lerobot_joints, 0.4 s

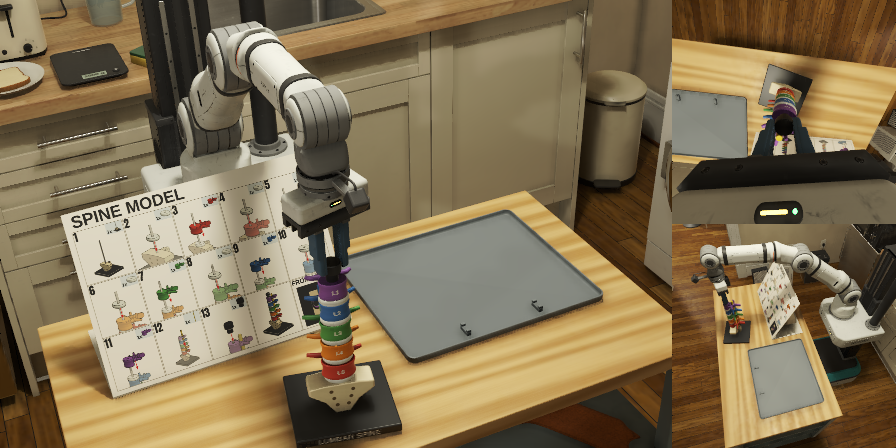R joints 1 45 42 1 94 167, 734 -7 1125, -1 2 -100, 21 -98 -2, 24. Torso joints 464. Base. Camera 1769 -372 1893, -79 29 -54, 38 92 -6
{"j1.pos": 0.9, "j2.pos": 44.9, "j3.pos": 42.1, "j4.pos": 0.9, "j5.pos": 93.7, "j6.pos": 166.8, "grip.pos": 22, "t1.pos": 464.3, "forward.pos": 0.0, "left.pos": 0.0, "turn_left.pos": 0.0}

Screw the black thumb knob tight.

{"j1.pos": 0.9, "j2.pos": 44.6, "j3.pos": 42.6, "j4.pos": 0.7, "j5.pos": 93.0, "j6.pos": 167.3, "grip.pos": 36, "t1.pos": 464.4, "forward.pos": 0.0, "left.pos": 0.0, "turn_left.pos": 0.0}
